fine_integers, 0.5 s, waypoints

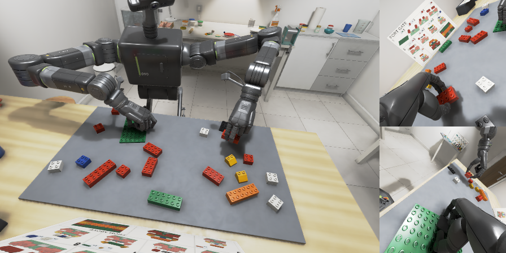R 433 0 16, 0 0 -100, 4 100 0, 23, tips 17 20 106, 17 73 107, 7 43 74, -10 40 66, -21 39 60. L 503 348 71, 0 0 -100, -90 44 0, 27, tips 15 -27 124, 24 -68 125, 6 -69 125, -10 -41 57, -22 -41 52. Base. Camera 965 172 525, -74 3 -68, -1 100 5
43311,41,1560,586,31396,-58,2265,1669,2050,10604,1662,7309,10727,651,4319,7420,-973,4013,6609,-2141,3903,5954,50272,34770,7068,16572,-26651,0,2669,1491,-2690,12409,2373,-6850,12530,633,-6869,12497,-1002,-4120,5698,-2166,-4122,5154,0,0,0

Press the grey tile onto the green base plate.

43294,36,1566,585,31396,-58,1573,1670,2417,10612,1680,6579,10731,651,4319,7320,-973,4013,6509,-2104,3911,5941,50251,34754,7040,16571,-26653,-4,1161,1690,-4178,12009,2280,-6106,12332,587,-6272,12298,-1016,-4289,5576,-2130,-4119,5143,5,0,2
